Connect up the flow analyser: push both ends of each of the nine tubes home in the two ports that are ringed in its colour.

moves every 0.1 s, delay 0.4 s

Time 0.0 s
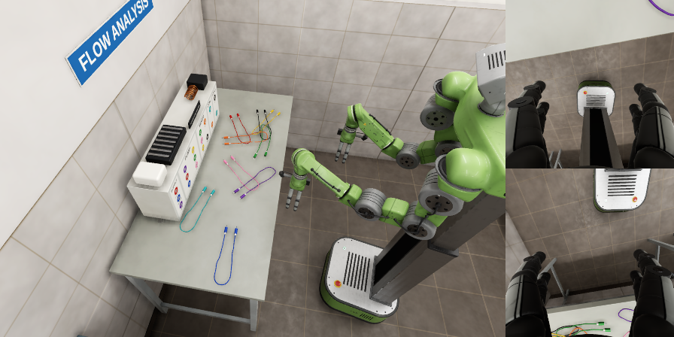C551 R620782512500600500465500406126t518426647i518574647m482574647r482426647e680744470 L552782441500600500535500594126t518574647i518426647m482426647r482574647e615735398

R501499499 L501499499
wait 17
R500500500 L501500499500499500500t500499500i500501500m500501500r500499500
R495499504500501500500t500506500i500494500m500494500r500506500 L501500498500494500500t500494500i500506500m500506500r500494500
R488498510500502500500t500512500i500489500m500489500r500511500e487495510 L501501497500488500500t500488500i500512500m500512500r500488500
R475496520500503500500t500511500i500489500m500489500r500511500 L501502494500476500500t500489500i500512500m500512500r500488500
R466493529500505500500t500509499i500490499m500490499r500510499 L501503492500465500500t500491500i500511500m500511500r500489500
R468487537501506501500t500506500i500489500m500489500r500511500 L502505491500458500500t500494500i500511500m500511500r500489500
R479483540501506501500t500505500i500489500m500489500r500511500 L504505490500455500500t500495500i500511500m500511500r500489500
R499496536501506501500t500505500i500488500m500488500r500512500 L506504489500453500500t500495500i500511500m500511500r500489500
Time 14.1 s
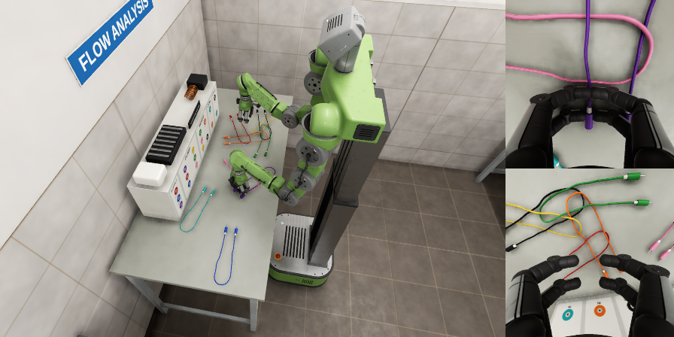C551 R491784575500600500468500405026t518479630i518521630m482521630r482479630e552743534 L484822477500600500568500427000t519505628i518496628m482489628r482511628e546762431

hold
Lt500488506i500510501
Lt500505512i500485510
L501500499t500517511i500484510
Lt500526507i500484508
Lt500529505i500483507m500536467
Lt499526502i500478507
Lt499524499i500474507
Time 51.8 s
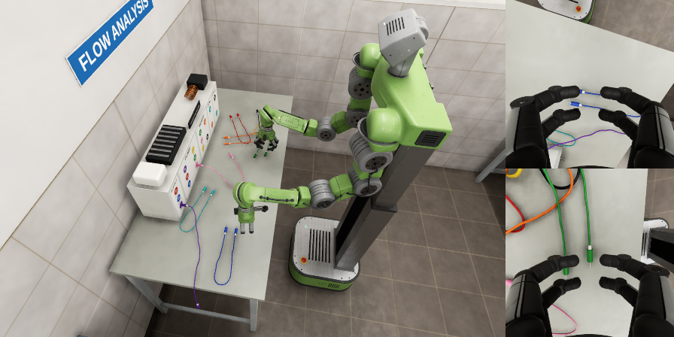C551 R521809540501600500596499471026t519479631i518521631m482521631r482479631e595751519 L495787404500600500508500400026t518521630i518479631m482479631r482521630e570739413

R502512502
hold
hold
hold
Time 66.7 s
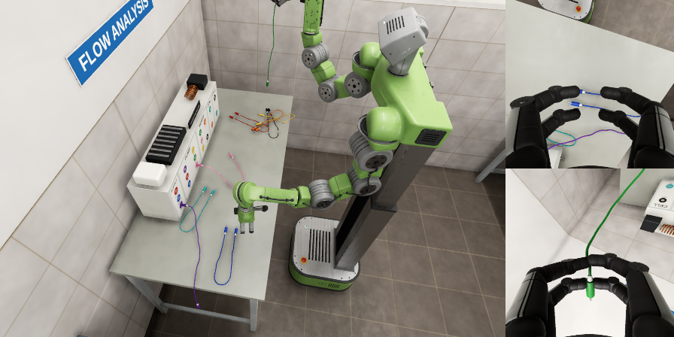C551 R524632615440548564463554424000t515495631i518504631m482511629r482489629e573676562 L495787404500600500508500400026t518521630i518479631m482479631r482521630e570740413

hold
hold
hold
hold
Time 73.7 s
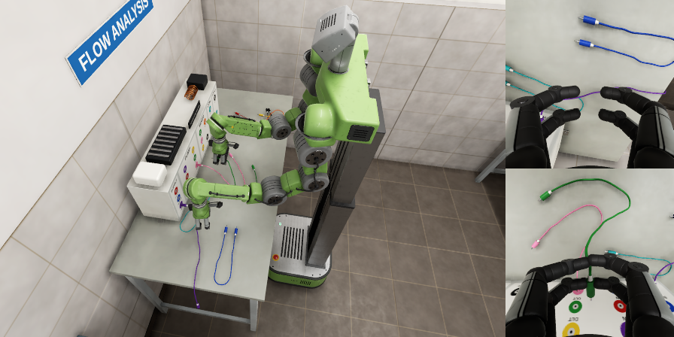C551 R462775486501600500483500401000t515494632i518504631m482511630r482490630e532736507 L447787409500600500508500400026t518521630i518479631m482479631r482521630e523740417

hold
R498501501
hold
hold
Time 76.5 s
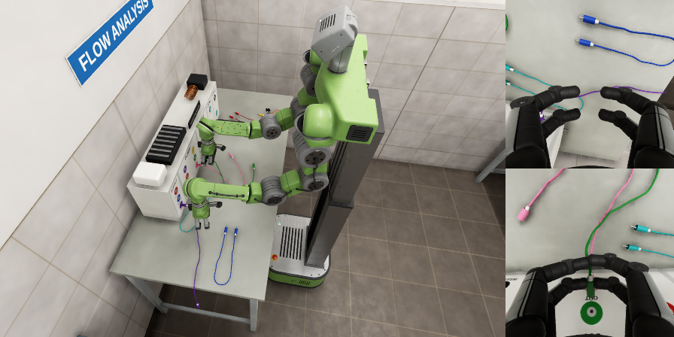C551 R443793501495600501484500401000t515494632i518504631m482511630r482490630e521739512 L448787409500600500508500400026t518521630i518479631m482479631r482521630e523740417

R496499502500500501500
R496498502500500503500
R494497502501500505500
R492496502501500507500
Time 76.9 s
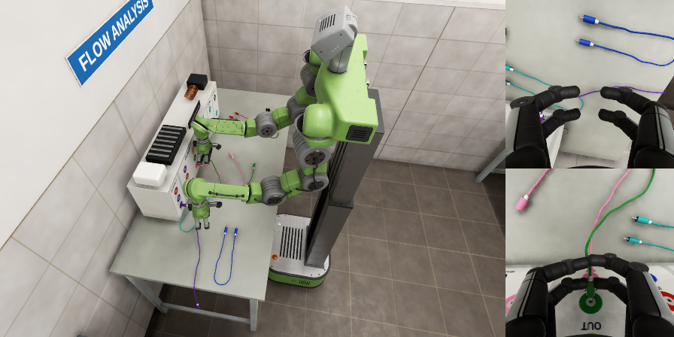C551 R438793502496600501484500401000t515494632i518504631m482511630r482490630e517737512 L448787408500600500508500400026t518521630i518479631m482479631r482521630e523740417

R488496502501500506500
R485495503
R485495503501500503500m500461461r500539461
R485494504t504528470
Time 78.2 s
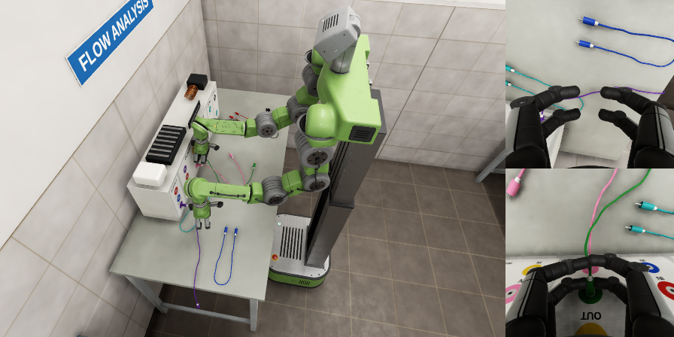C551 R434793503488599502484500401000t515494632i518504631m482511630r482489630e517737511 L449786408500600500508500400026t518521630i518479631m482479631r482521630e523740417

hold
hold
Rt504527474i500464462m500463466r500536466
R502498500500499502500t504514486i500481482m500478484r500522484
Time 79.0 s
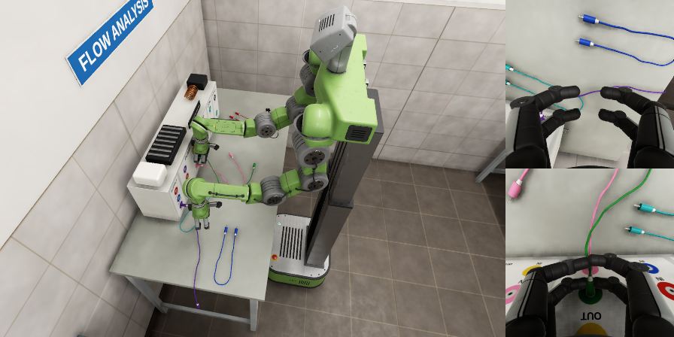C551 R434792503490599501484500401000t515495632i518505633m482511631r482489631e517738512 L448787408500600500508500400026t518521630i518479631m482479631r482521630e523740417

R521478498t501505497i500510502m500502499r500498499
R534473500500501499500t500503495i500526507m500514501r500486501
R542480516499501493500t500496498i500531509m500516500r500484500
R543493533498501489500t500495499i500518504
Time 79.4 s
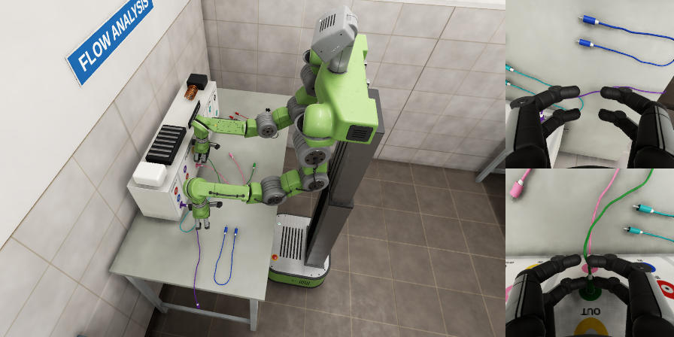C551 R436789502489599501485500401000t518478636i518494624m482506630r482495630e519738512 L448787408500600500508500400026t518521630i518479631m482479631r482521630e523740417

R539504547499502491500t500497499
R534509553500502495500
R531511556500502498500
R530511556500502499500
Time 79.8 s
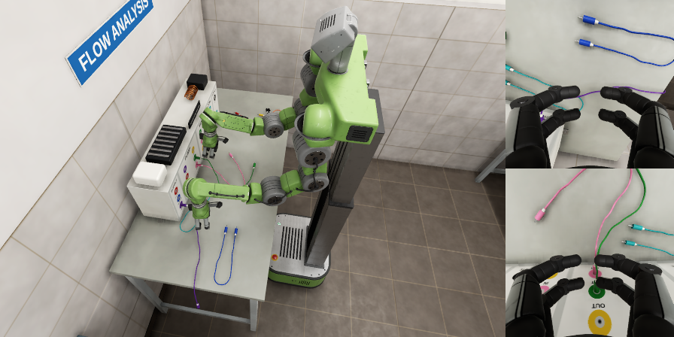C551 R451782508496600500483499401023t519480631i518519630m482519631r482481630e528739515 L448786408500600500508500400026t518521630i518479631m482479631r482521630e523740417

R530511556501502499500
R529510556501502499500
R526511558501502499500
R523511559501502500500
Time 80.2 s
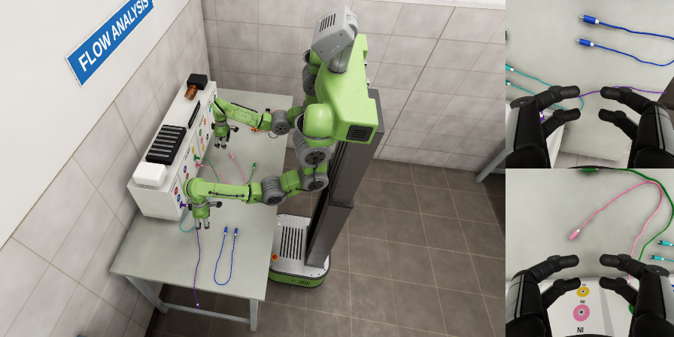C551 R464786530499600499481499402027t519479630i518521631m482521631r482479630e539742522 L448787409500600500508500400026t518521630i518479631m482479631r482521630e523740417

R524511558501503500500
R527510556
R533510553501502499500
R537510551500502499500
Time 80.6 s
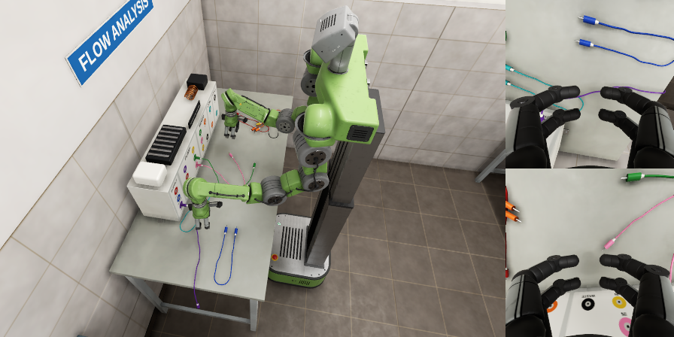C551 R474790554499600499478499402027t519479630i518521631m482521631r482479630e545744527 L448786409500600500508500400026t518521630i518479631m482479631r482521630e523740417

R536510551501502500500
R533510552501502500500
R531510554501502500500
R529510555501502499500
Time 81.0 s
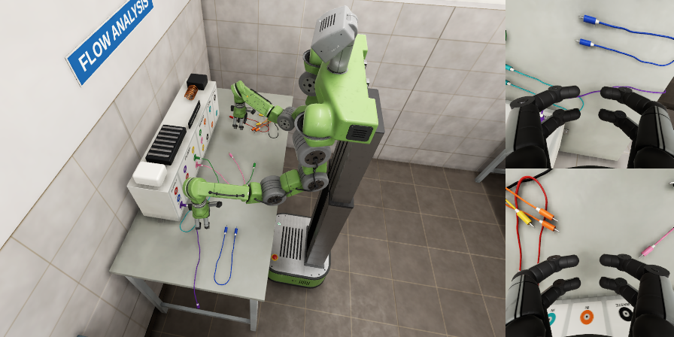C551 R487795576500600499475499403027t519479630i518521631m482521631r482479630e549745532 L448787409500600500508500400026t518521630i518479631m482479631r482521630e523740417

R529510555501502499500
R529510554501502500500
R528509551501502500500
R525507546501502500500
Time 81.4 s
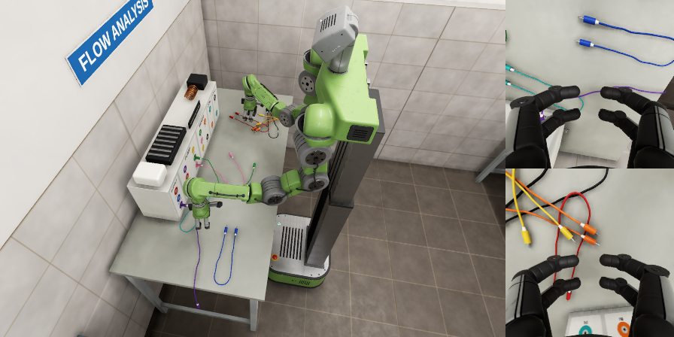C551 R499799598500600499472499404027t519479630i518521631m482521631r482479630e549745541 L448786409500600500508500400026t518521630i518479631m482479631r482521630e523740417

R519505534
R512503521
R506501509
hold
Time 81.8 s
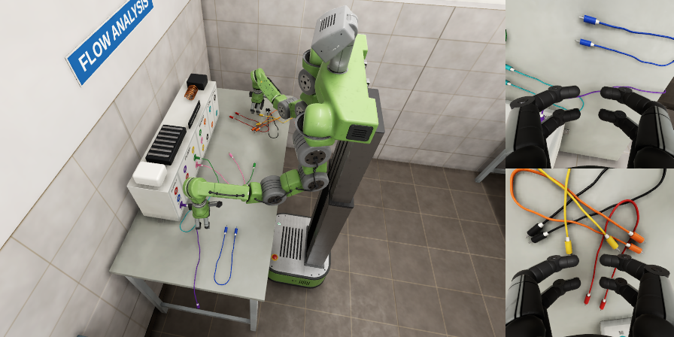C551 R510803620500600499469499405027t519479630i518521631m482521631r482479630e549742553 L448786409500600500508500400026t518521630i518479631m482479631r482521630e523740417

hold
hold
hold
hold
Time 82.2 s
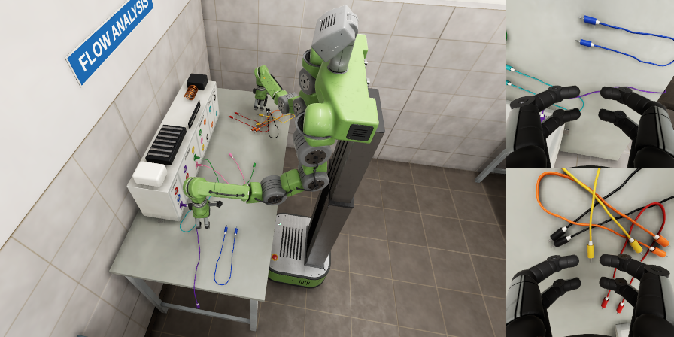C551 R514804626500600499469499405027t519479630i518521631m482521631r482479630e549741557 L448786409500600500508500400026t518521630i518479631m482479631r482521630e523740417

hold
R501499498
hold
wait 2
R506506497
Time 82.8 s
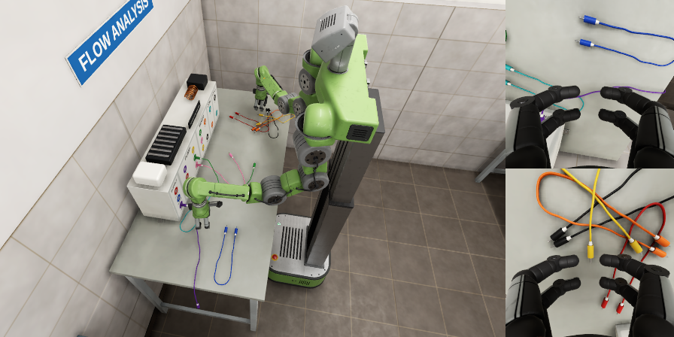C551 R514804626500600500469500405027t519479630i518521631m482521631r482479630e549741557 L448786409500600500508500400026t518521630i518479631m482479631r482521630e523740417

R511515495
R517528493500501500500
R518535492
R514534493
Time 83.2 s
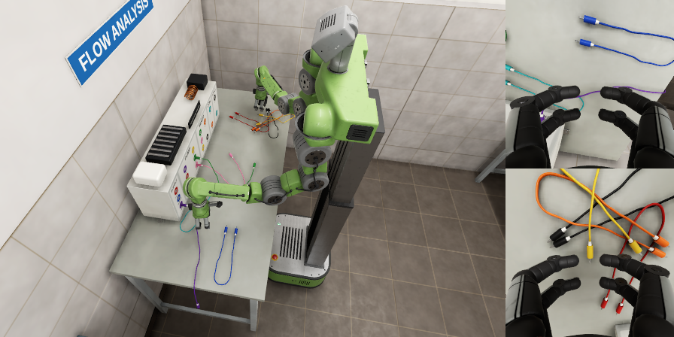C551 R514805625500600500469500405027t519479630i518521631m482521631r482479630e549742556 L448786409500600500508500400026t518521630i518479631m482479631r482521630e523740417

R507524496
R502512499
hold
hold
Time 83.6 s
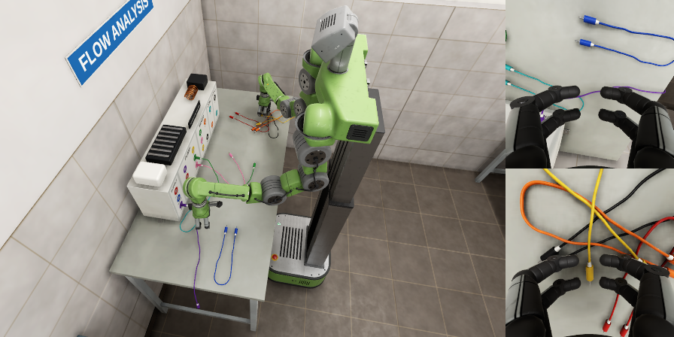C551 R521818622500600499468499405027t519479630i518521631m482521631r482479630e552746553 L448786409500600500508500400026t518521630i518479631m482479631r482521630e523740417

hold
hold
Rt500504500i500498501m500497500r500502500
Rt500506500i500496501m500495500r500505500
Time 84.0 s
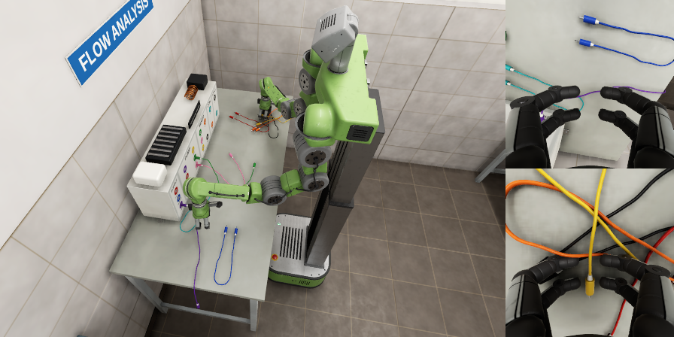C551 R521821622500600500468500405026t519479630i518521630m482521631r482479630e552747553 L448787409500600500508500400026t518521630i518479631m482479631r482521630e523740417

Rm500495500
Rt500504500i500495500m500495500r500505500
Ri500495500m500495500r500505500
Rt500502500m500495500r500505500
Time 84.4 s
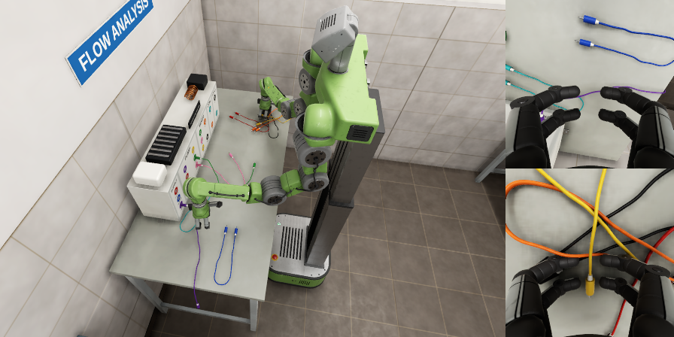C551 R521821623500600500468500405024t519481631i518520630m482519631r482480630e552747553 L448787409500600500508500400026t518521630i518479631m482479631r482521630e523740417

Rt500503500i500496500m500495500r500505500
Rt500503500i500496500m500499500r500500501
Rt500504500i500496500m500500499r500499500
Rt500504500i500496500
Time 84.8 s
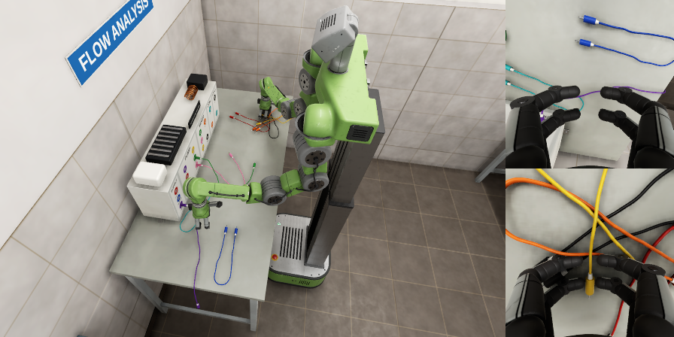C551 R521821623500600500468500405016t519484630i518516630m482513631r482486630e553747553 L448787409500600500508500400026t518521630i518479631m482479631r482521630e523740417

Rt500504500i500495500
Rt500504500
Rt500504500i500495500
Rt500499500i500495500
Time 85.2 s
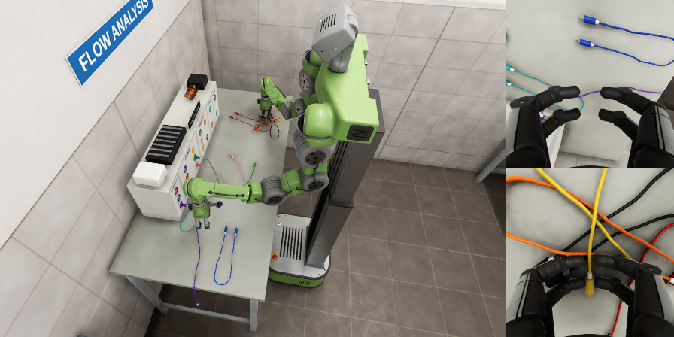C551 R521821623500600500468500405010t519488630i518513630m482513631r482486631e553747553 L448786409500600500508500400026t518521630i518479631m482479631r482521630e523740417

hold
Rt500500499i500499500r500501500
Rt500511493i500485490m500483490r500518489
Rt500521484i500472476m500470476r500531475
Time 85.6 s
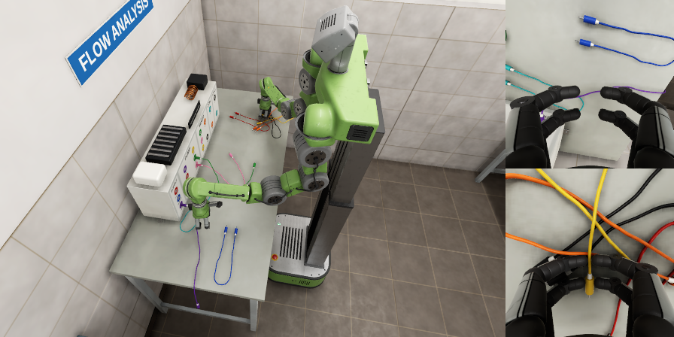C551 R521821623500600500468500405004t519490631i518510630m482513630r482486631e553747553 L448786409500600500508500400026t518521630i518479631m482479631r482521630e523740417

Rt500525477i500466464m500464464r500536463
Rt500523480i500468467m500465465r500536465
Rt500522482i500469469m500465466r500535466
Rt500522482i500468469m500464466r500536466
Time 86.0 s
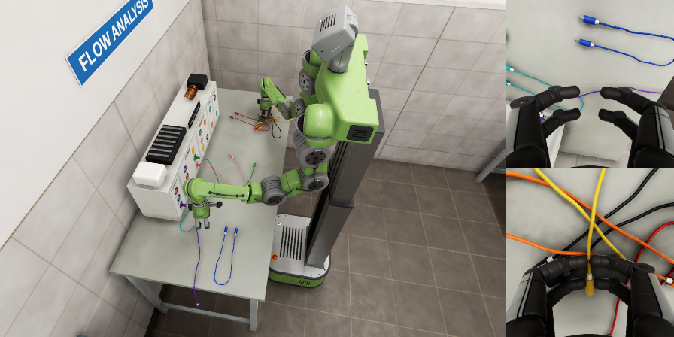C551 R521822622500600500468500405000t519494628i518505627m482511629r482488629e553747553 L448787409500600500508500400026t518521630i518479631m482479631r482521630e523740417

Rt501522481i500467468m500463466r500537466
Rt501523480i500466467m500462465
Ri500466466r500538465
Rt500523490i500473485m500462464
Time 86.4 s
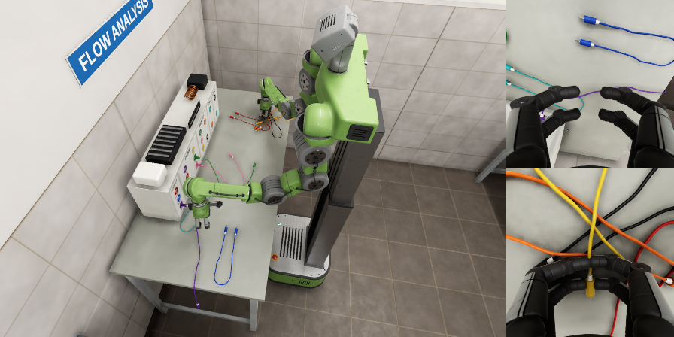C551 R521822622500600500468500405000t517496627i518505627m482511629r482489628e553747553 L448786409500600500508500400026t518521630i518479631m482479631r482521630e523740417

Rt501505511i500508509
Rt501486511i500514509
Rt501480509i500515509
Ri500512507r500537463
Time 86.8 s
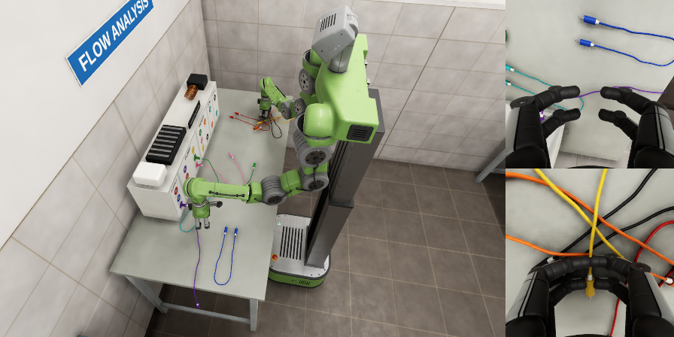C551 R521821623500600500468500405000t517496629i518505629m482511630r482489630e553747553 L448786409500600500508500400026t518521630i518479631m482479631r482521630e523740417

Ri500512507
Rt500484502i500512507
Rt500483499i500513507
Rt500484496 L501499501
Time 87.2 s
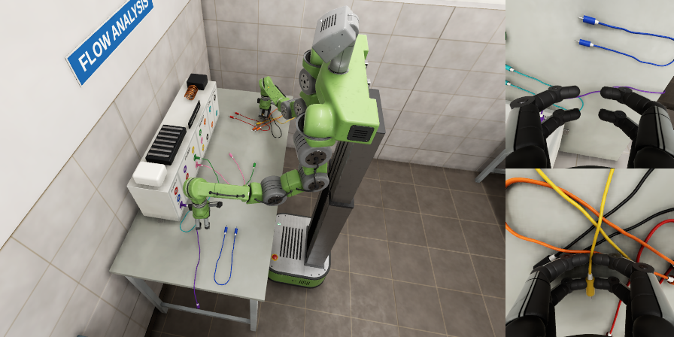C551 R521820623500600500468500405010t519487638i518512637m482511630r482489630e552747553 L448787408500600500508500400026t518521630i518479631m482479631r482521630e523740417

hold
Rt500510503
Rt500512505
Rt500509504
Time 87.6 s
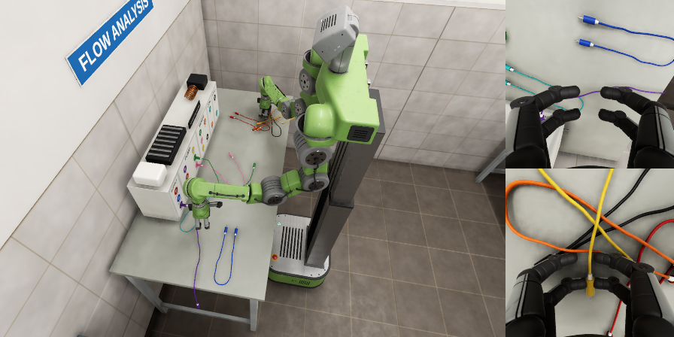C551 R521820623500600500468500405027t519470637i518513638m482511630r482489630e552747554 L448787409500600500508500400026t518521630i518479631m482479631r482521630e523740417

Rt500507500i500513506
R501505496t500511495i500513506
R501497496
R501481497
